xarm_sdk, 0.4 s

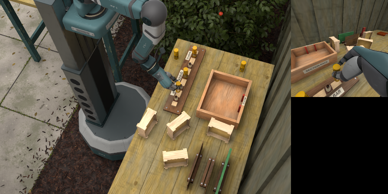R 474 -52 127, 51 39 -77, 61 -79 0, 10, tips 15 29 125, 15 63 126, 6 44 69. Camera 800 -906 1662, -25 42 -87, 92 39 -8
arm.set_servo_cartesian([474.2, -51.6, 126.7, -179.7, -39.8, 37.3])
arm.set_gripper_position(85)
arm.move_thumb(14.9, 29.1, 124.6)
arm.move_index(15.0, 63.5, 126.0)
arm.move_middle(6.2, 43.8, 68.9)

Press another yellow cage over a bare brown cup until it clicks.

arm.set_servo_cartesian([474.1, -80.8, 122.0, -179.7, -39.8, 33.7])
arm.set_gripper_position(0)
arm.move_thumb(15.2, 34.0, 123.6)
arm.move_index(15.4, 58.9, 124.9)
arm.move_middle(6.1, 43.7, 68.7)
